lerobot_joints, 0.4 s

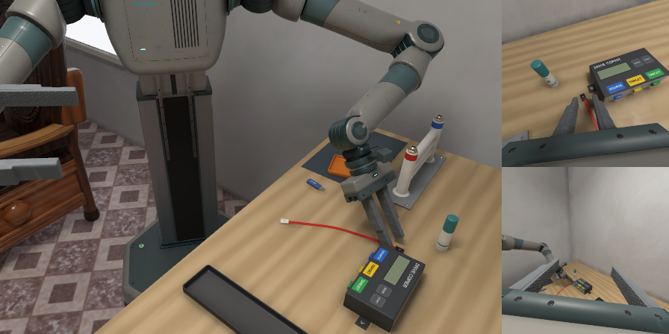R joints 56 30 -17 80 -61 81 -42, 691 -151 462, 4 100 -7, 99 -5 -15, 128. L joints 49 66 -82 120 -160 74 97, 569 445 33, 55 30 -78, 47 -88 0, 34. Torso joints 763. Camera 1172 -12 728, -79 17 -59, 20 98 0
{"right_j1.pos": 56.0, "right_j2.pos": 30.3, "right_j3.pos": -17.2, "right_j4.pos": 80.3, "right_j5.pos": -61.3, "right_j6.pos": 81.3, "right_j7.pos": -42.2, "right_grip.pos": 100, "left_j1.pos": 49.2, "left_j2.pos": 66.2, "left_j3.pos": -81.8, "left_j4.pos": 119.8, "left_j5.pos": -159.8, "left_j6.pos": 74.0, "left_j7.pos": 96.9, "left_grip.pos": 27, "t1.pos": 762.9}

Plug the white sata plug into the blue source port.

{"right_j1.pos": 56.1, "right_j2.pos": 30.2, "right_j3.pos": -17.2, "right_j4.pos": 80.2, "right_j5.pos": -61.4, "right_j6.pos": 81.4, "right_j7.pos": -42.2, "right_grip.pos": 100, "left_j1.pos": 52.7, "left_j2.pos": 72.5, "left_j3.pos": -82.8, "left_j4.pos": 122.5, "left_j5.pos": -149.1, "left_j6.pos": 60.0, "left_j7.pos": 75.7, "left_grip.pos": 27, "t1.pos": 762.9}
